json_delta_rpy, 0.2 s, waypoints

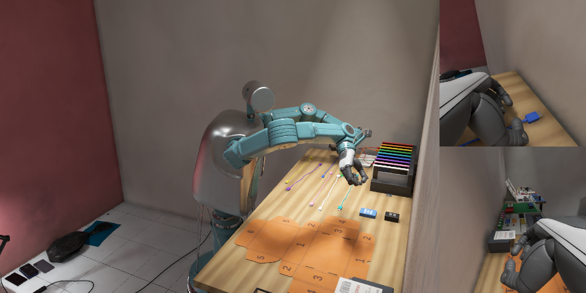R 586 -411 249, 57 -42 -71, -56 -82 4, 2, tips 17 35 107, 18 60 108, 6 43 74. L 577 497 32, 19 59 -79, 95 -30 0, 14, tips 17 -26 106, 17 -68 108, 6 -43 74. Base. Camera 404 -1581 804, -24 91 -34, 97 24 -5

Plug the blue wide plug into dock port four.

{"right": {"position": {"x": 0.2, "y": 0.5, "z": -0.1}, "thumb": {"thumb_x": -0.1, "thumb_y": 0.1, "thumb_z": 0.0}, "index": {"index_x": 0.5, "index_y": 0.1, "index_z": -0.2}, "middle": {"middle_x": -0.1, "middle_y": 0.2, "middle_z": -0.2}}, "left": {"position": {"x": 5.9, "y": 17.8, "z": -17.6}, "rotation": {"roll": 0.0, "pitch": 0.0, "yaw": 1.7}, "thumb": {"thumb_x": -0.1, "thumb_y": 0.0, "thumb_z": -0.1}, "index": {"index_x": -0.4, "index_y": -0.1, "index_z": -0.1}, "middle": {"middle_x": 0.0, "middle_y": -0.1, "middle_z": -0.5}}, "base": {"forward": 0.0, "left": 0.1, "turn_left": 0.0}}
